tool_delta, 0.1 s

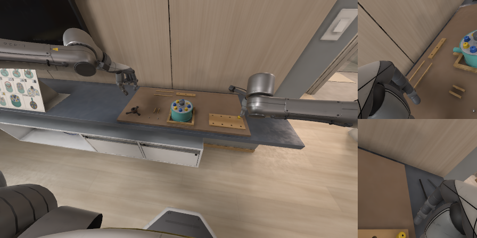R 331 411 454, 1 100 2, 64 -2 76, 15, tips 15 29 134, 16 73 136, 7 47 80, -11 44 71. L -233 311 503, 0 100 0, -56 0 -83, 19, tips 14 -26 134, 16 -75 135, 7 -47 80, -11 -43 72. Base. Head 9 45. Camera 481, 0 71 70, 100 0 0

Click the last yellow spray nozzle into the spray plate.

R506499522500500500501t500500501i500500500m500500500r500500500 L500500500500500500499t500500500i500500500m500500500r500500500 B500500500
